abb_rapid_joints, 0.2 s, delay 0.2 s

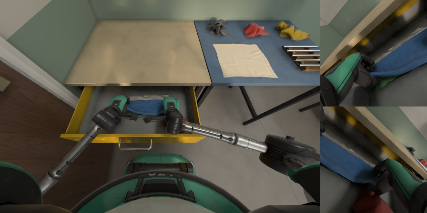R joints 37 35 -74 116 -16 -77 80, 436 -34 665, 23 1 -97, 97 1 23, 30, tips 15 24 124, 21 69 125, 4 69 125, -13 70 122, -28 72 109. L joints -6 35 -21 125 -9 -53 45, 444 186 668, 22 -1 -97, -97 0 -22, 29, tips 14 -25 124, 21 -69 125, 4 -69 126, -13 -69 122, -27 -72 109. Torso joints 177. Base. Head 0 50. Camera 163 0 1201, 47 0 -88, 0 -100 0
T_ROB_R: MoveAbsJ [37.1,34.5,-74.3,116.4,-15.9,-76.9,80.3], vmax, fine, tool0;
T_ROB_R: g_MoveTo 29.9;
T_ROB_R: Set_thumb [15.2,24.4,124.1];
T_ROB_R: Set_index [21.0,69.3,125.1];
T_ROB_R: Set_middle [3.9,69.3,125.0];
T_ROB_R: Set_ring [-12.6,69.7,122.0];
T_ROB_R: Set_little [-28.0,72.0,109.4];
T_ROB_L: MoveAbsJ [-5.8,34.6,-21.0,124.7,-9.3,-53.2,45.1], vmax, fine, tool0;
T_ROB_L: g_MoveTo 29.0;
T_ROB_L: Set_thumb [14.5,-25.0,124.3];
T_ROB_L: Set_index [21.4,-69.1,125.2];
T_ROB_L: Set_middle [4.0,-68.9,125.6];
T_ROB_L: Set_ring [-12.6,-69.1,121.5];
T_ROB_L: Set_little [-27.2,-71.6,109.3];
Set_torso [177.2];
Set_base [0.0,0.0,0.0];
Set_head [0.1,50.0];

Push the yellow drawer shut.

T_ROB_R: MoveAbsJ [37.9,35.4,-75.4,118.4,-15.6,-78.4,80.9], vmax, fine, tool0;
T_ROB_R: g_MoveTo 34.9;
T_ROB_R: Set_thumb [15.2,22.1,124.1];
T_ROB_R: Set_index [21.0,71.9,125.1];
T_ROB_R: Set_middle [3.9,72.2,125.0];
T_ROB_R: Set_ring [-12.6,72.1,122.0];
T_ROB_R: Set_little [-27.0,74.3,109.4];
T_ROB_L: MoveAbsJ [-6.8,35.1,-20.5,126.5,-9.3,-54.1,45.2], vmax, fine, tool0;
T_ROB_L: g_MoveTo 33.8;
T_ROB_L: Set_thumb [15.4,-22.4,124.3];
T_ROB_L: Set_index [21.4,-71.9,125.2];
T_ROB_L: Set_middle [4.0,-72.0,125.6];
T_ROB_L: Set_ring [-12.7,-72.4,121.6];
T_ROB_L: Set_little [-27.1,-74.4,109.3];
